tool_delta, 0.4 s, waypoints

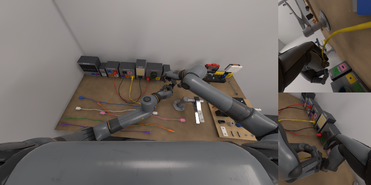R 200 528 405, -6 100 3, -56 -6 83, 16, tips 15 23 108, 26 67 109, 6 44 68, -13 41 61. L 189 534 379, 22 20 95, -97 -3 23, 0, tips 20 -39 123, 24 -58 126, 6 -50 120, -12 -33 68. Base. Head 0 58. Camera 1440, 0 85 53, 100 0 0

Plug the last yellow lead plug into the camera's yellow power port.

R474455461500500501505t503498500i501503500m500500506r500499505 L500501501499500500501t501491497i499510497m500497502r500500499 B500500499 E502499
